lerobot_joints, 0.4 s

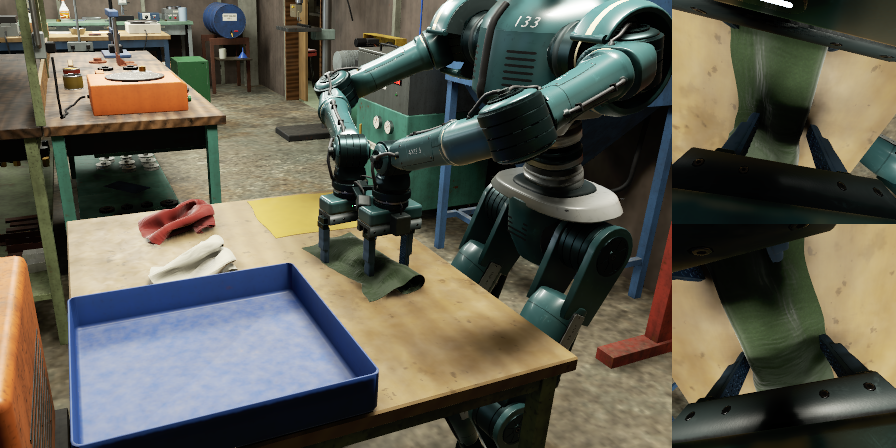R joints 64 24 -92 97 64 -81 -20, 401 -58 13, 0 -1 -100, 99 10 0, 94. L joints 79 21 -111 104 72 -69 3, 368 47 23, 1 0 -100, -100 -8 -1, 66. Torso joints 434. Base. Camera 873 958 518, -37 -85 -37, -92 40 2
{"right_j1.pos": 63.6, "right_j2.pos": 24.1, "right_j3.pos": -92.1, "right_j4.pos": 97.1, "right_j5.pos": 64.1, "right_j6.pos": -81.0, "right_j7.pos": -20.4, "right_grip.pos": 86, "left_j1.pos": 78.6, "left_j2.pos": 21.4, "left_j3.pos": -110.8, "left_j4.pos": 104.4, "left_j5.pos": 71.8, "left_j6.pos": -69.2, "left_j7.pos": 3.2, "left_grip.pos": 60, "t1.pos": 433.6, "forward.pos": 0.0, "left.pos": 0.0, "turn_left.pos": 0.0}

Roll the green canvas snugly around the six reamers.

{"right_j1.pos": 63.4, "right_j2.pos": 24.0, "right_j3.pos": -92.1, "right_j4.pos": 96.6, "right_j5.pos": 64.3, "right_j6.pos": -81.0, "right_j7.pos": -20.7, "right_grip.pos": 86, "left_j1.pos": 78.8, "left_j2.pos": 21.1, "left_j3.pos": -110.7, "left_j4.pos": 103.6, "left_j5.pos": 71.8, "left_j6.pos": -69.3, "left_j7.pos": 2.7, "left_grip.pos": 60, "t1.pos": 433.6, "forward.pos": 0.2, "left.pos": 0.0, "turn_left.pos": 0.0}
